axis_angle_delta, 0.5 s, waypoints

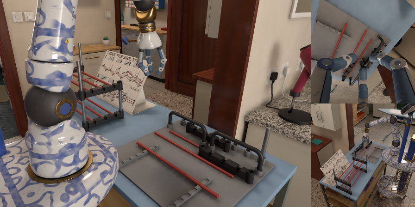R 477 123 1120, 15 0 -99, 99 0 15, 29, tips 0 -23 147, 19 11 146, -20 11 147. Base. Camera -104 -541 1366, 62 68 -40, 75 -67 2

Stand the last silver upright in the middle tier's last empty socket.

position: 9.2 -17.6 -6.1; rotation: -0.16 -0.98 0.06 3.3; gripper: 2.9; thumb: 0.0 0.0 0.0; index: 0.0 0.0 0.0; middle: 0.0 0.0 0.0
